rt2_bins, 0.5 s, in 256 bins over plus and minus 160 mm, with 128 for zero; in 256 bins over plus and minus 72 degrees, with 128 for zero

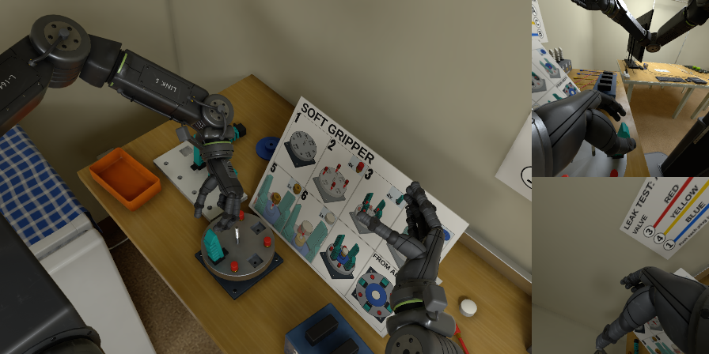R 515 -232 443, 17 97 17, 98 -15 -15, 81, tips 13 -10 103, 18 89 104, 3 90 105, -11 90 102, -24 88 86. L 419 60 190, -72 -13 -68, -17 99 -1, 38, tips 13 -14 105, 20 -64 105, 6 -64 106, -8 -34 53, -18 -33 48. Base. Camera 118 -403 998, 43 45 -78, 72 -69 0

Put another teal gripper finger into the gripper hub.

0 128 129 128 128 128 128 0 128 128 128 128 128 128 128 128 128 128 128 128 128 128 128 143 170 124 128 130 186 134 128 128 128 128 128 128 128 128 128 128 128 129 128 128 128 128 128 128
